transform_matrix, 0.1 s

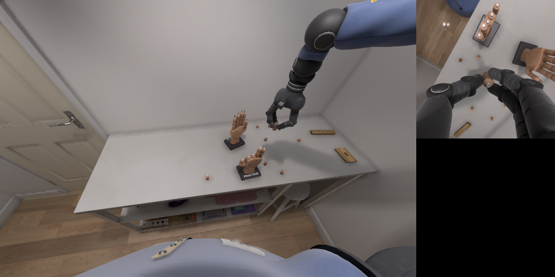R 626 -306 1170, 1 -1 -100, 76 65 0, 6, tips 0 -15 177, 15 13 178, -15 14 179. Base. Camera 134 -4 1608, 67 3 -75, 4 -100 0
matrix: -0.653 0.757 0.010 0.626 0.757 0.653 -0.010 -0.306 -0.015 0.001 -1.000 1.170; gripper: 0.006; thumb: 0.000 -0.015 0.177; index: 0.015 0.013 0.178; middle: -0.015 0.014 0.179
base: 0.000 0.000 0.000

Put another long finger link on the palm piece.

matrix: -0.654 0.757 -0.002 0.591 0.757 0.654 0.002 -0.264 0.002 0.000 -1.000 1.170; gripper: 0.000; thumb: 0.000 -0.010 0.175; index: 0.015 0.011 0.177; middle: -0.015 0.009 0.177
